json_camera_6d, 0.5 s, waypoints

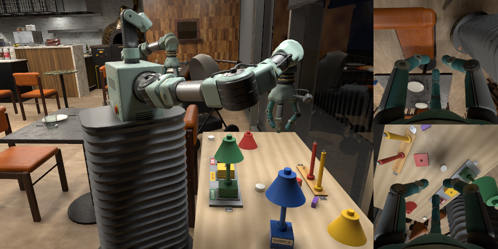R 320 7 909, 2 95 33, -100 3 -2, 36, tips 0 -26 147, 22 13 147, -22 13 147. L -84 -255 1604, 3 95 32, 41 28 -87, 29, tips 0 23 146, 20 -11 146, -19 -11 146. Base. Camera 559, -3 -95 -32
{"right": {"position": [0.320, 0.007, 0.909], "rotation": [0.033, 0.325, -0.945, -0.999, 0.032, -0.023], "gripper": 0.036, "thumb": [0.000, -0.026, 0.147], "index": [0.022, 0.013, 0.147], "middle": [-0.022, 0.013, 0.147]}, "left": {"position": [-0.084, -0.255, 1.604], "rotation": [0.912, -0.159, 0.377, 0.408, 0.280, -0.869], "gripper": 0.029, "thumb": [0.000, 0.023, 0.146], "index": [0.020, -0.011, 0.146], "middle": [-0.019, -0.011, 0.146]}, "base": [0.000, 0.000, 0.000]}

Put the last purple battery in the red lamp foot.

{"right": {"position": [0.425, 0.192, 0.871], "rotation": [-0.591, 0.280, -0.757, -0.806, -0.168, 0.567], "gripper": 0.035, "thumb": [0.000, -0.025, 0.147], "index": [0.022, 0.013, 0.147], "middle": [-0.022, 0.013, 0.147]}, "left": {"position": [-0.084, -0.255, 1.604], "rotation": [0.912, -0.158, 0.378, 0.408, 0.280, -0.869], "gripper": 0.029, "thumb": [0.000, 0.023, 0.146], "index": [0.020, -0.011, 0.146], "middle": [-0.019, -0.011, 0.146]}, "base": [0.000, 0.000, 0.001]}
